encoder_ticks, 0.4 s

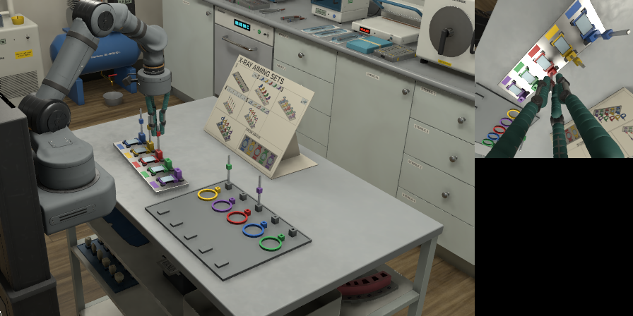R joints -85 70 34 92 -17 63 5, 462 264 116, 1 0 -100, 11 99 1, 16. Torso joints 784. Base. Camera -405 -1285 951, 54 70 -47, 80 -60 2
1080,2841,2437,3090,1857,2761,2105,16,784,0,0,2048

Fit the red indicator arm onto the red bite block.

1080,2841,2437,3090,1857,2761,2105,28,784,0,0,2048
